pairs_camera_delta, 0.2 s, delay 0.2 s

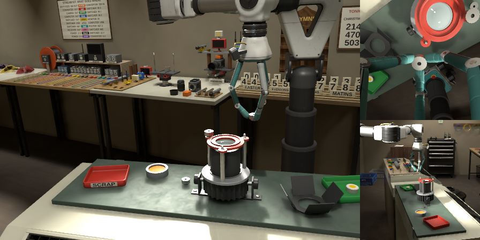R 195 -15 893, 6 95 32, -24 -30 93, 19, tips 0 -17 199, 14 7 199, -14 8 198. Base. Camera 1364, -5 -95 -32

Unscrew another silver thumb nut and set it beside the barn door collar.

position x=+60 y=+19 z=+25 rotation rx=+1.2 ry=+17.9 rz=+6.3 grip=-15 thumb thumb_x=+0 thumb_y=+10 thumb_z=-3 index index_x=-10 index_y=-9 index_z=-5 middle middle_x=+7 middle_y=-6 middle_z=-3 | base forward=+0 left=+0 turn_left=+0.0
